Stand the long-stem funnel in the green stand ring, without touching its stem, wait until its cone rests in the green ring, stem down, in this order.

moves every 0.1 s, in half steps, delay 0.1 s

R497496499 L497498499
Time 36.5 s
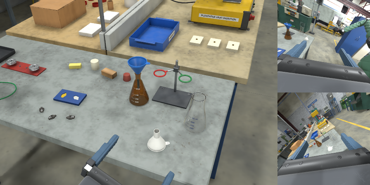C538 R499600331544507589583534456110e473522180 L345596415593507464465485407110e189645391

R496496511
R494498528
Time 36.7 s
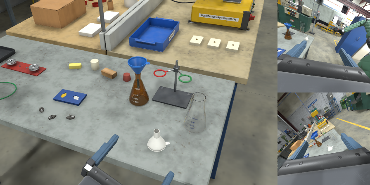C538 R499600331544507589583534456110e473522180 L345596415593507464465485407110e189645391

R491500554
R488500578 L497498499
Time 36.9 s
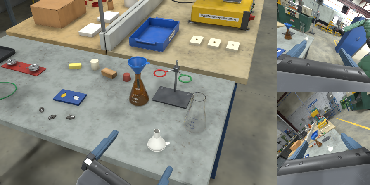C538 R499601336544507589583534456110e475524182 L345596415593507464465485407110e189645391

R486500592
R486500597
